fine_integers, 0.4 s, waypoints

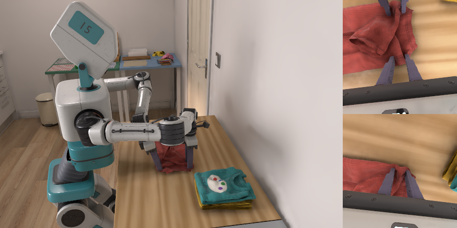R 471 -172 16, 0 0 -100, -16 -99 0, 31. L 329 -141 19, 28 -5 -96, -16 -99 0, 31. Base. Camera 49 -1171 795, 29 86 -43, 94 -33 -2
47070,-17244,1604,-31301,2530,-55,3097,32924,-14088,1851,30754,-2519,4396,3141,0,0,0

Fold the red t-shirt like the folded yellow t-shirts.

47159,-17005,1204,-31328,2521,-11,2662,33085,-13749,1570,30747,-2518,4403,2581,2,-3,0
